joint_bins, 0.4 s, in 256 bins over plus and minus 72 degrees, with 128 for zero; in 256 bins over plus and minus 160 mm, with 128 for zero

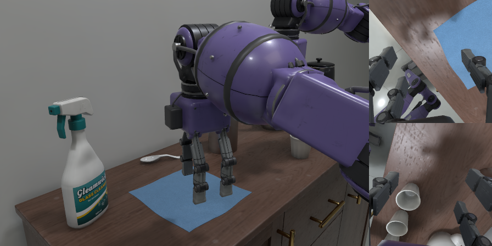R joints 160 44 -83 90 -59 96 -19, 534 103 196, 1 0 -100, 98 18 1, 92. L joints 118 120 -63 104 110 -102 87, 490 472 124, 0 0 -100, 94 -34 0, 92. Torso joints 194. Camera 124 871 419, 68 -67 -32, -71 -71 -2

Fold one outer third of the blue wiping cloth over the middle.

126 117 128 123 125 125 211 148 127 127 128 127 128 129 136 152 128
